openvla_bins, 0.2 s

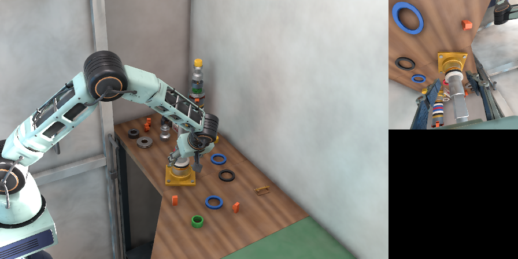R -32 97 1581, -23 36 90, -93 19 -32, 76. Base. Camera 1092, 4 -82 -57

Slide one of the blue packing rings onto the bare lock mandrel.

152 126 111 128 143 138 139 128 128 128
